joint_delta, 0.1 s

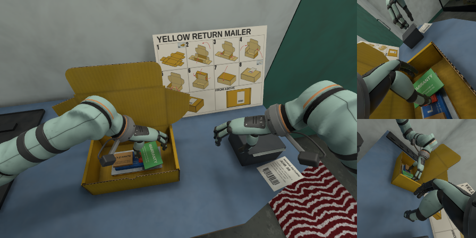R joints 44 51 -12 129 111 -97 23, 427 -130 929, 4 13 -99, 34 93 14, 45, tips 12 11 104, 17 68 106, 4 68 105. L joints 56 52 -40 121 93 -82 27, 455 81 857, 1 0 -100, -40 91 0, 64, tips 12 -1 104, 18 -77 105, 3 -77 105. Torso joints 171. Base. Head 0 35. Camera 196 0 1285, 67 0 -74, 0 -100 0

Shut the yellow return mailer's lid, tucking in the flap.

R500500500500500500500499t500501500i500500500m500500500 L533532512525550485529501t500500500i500500500m500500500 B500500500
